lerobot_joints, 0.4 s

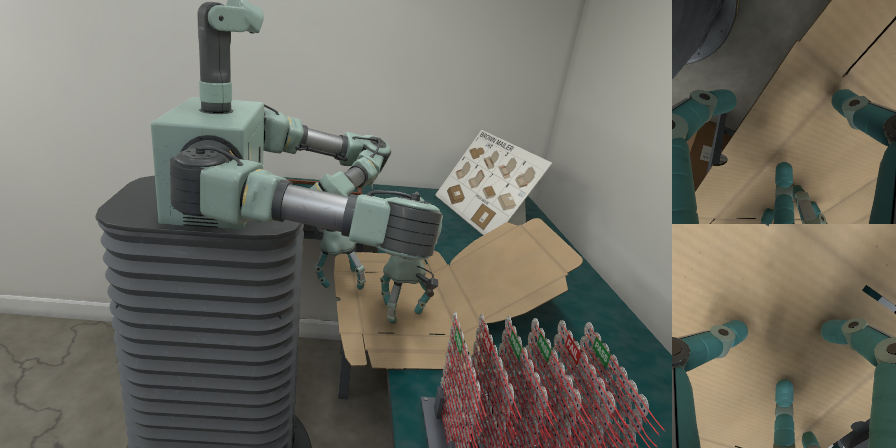R joints 88 18 -108 103 -122 85 58, 454 -43 17, 2 0 -100, -100 -6 -2, 70, tips 0 -43 145, 37 22 145, -36 22 145. L joints 77 23 -106 140 -164 116 149, 328 83 20, 25 2 -97, 35 93 11, 90, tips 0 53 147, 46 -27 147, -46 -26 146. Torso joints 340. Base. Camera 267 -1028 661, 2 91 -41, 100 1 7
{"right_j1.pos": 88.1, "right_j2.pos": 18.2, "right_j3.pos": -108.1, "right_j4.pos": 102.7, "right_j5.pos": -122.4, "right_j6.pos": 85.4, "right_j7.pos": 57.9, "right_grip.pos": 49, "right_thumb_x.pos": 0.0, "right_thumb_y.pos": -42.7, "right_thumb_z.pos": 145.3, "right_index_x.pos": 37.3, "right_index_y.pos": 21.9, "right_index_z.pos": 145.1, "right_middle_x.pos": -36.4, "right_middle_y.pos": 21.6, "right_middle_z.pos": 145.2, "left_j1.pos": 77.3, "left_j2.pos": 23.0, "left_j3.pos": -105.7, "left_j4.pos": 140.1, "left_j5.pos": -164.1, "left_j6.pos": 115.8, "left_j7.pos": 149.5, "left_grip.pos": 63, "left_thumb_x.pos": 0.0, "left_thumb_y.pos": 53.1, "left_thumb_z.pos": 146.9, "left_index_x.pos": 45.7, "left_index_y.pos": -26.5, "left_index_z.pos": 146.8, "left_middle_x.pos": -45.6, "left_middle_y.pos": -26.2, "left_middle_z.pos": 146.5, "t1.pos": 340.2, "forward.pos": 0.0, "left.pos": 0.0, "turn_left.pos": 0.0}

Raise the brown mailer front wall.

{"right_j1.pos": 87.2, "right_j2.pos": 18.2, "right_j3.pos": -108.5, "right_j4.pos": 102.1, "right_j5.pos": -123.0, "right_j6.pos": 84.8, "right_j7.pos": 58.0, "right_grip.pos": 49, "right_thumb_x.pos": 0.0, "right_thumb_y.pos": -42.8, "right_thumb_z.pos": 145.3, "right_index_x.pos": 37.7, "right_index_y.pos": 21.9, "right_index_z.pos": 145.2, "right_middle_x.pos": -36.9, "right_middle_y.pos": 21.4, "right_middle_z.pos": 145.7, "left_j1.pos": 77.8, "left_j2.pos": 24.8, "left_j3.pos": -105.8, "left_j4.pos": 136.5, "left_j5.pos": -162.3, "left_j6.pos": 111.4, "left_j7.pos": 147.3, "left_grip.pos": 63, "left_thumb_x.pos": 0.0, "left_thumb_y.pos": 53.2, "left_thumb_z.pos": 146.9, "left_index_x.pos": 45.8, "left_index_y.pos": -26.3, "left_index_z.pos": 147.1, "left_middle_x.pos": -45.6, "left_middle_y.pos": -26.3, "left_middle_z.pos": 147.1, "t1.pos": 338.6, "forward.pos": 0.1, "left.pos": 0.0, "turn_left.pos": 0.0}
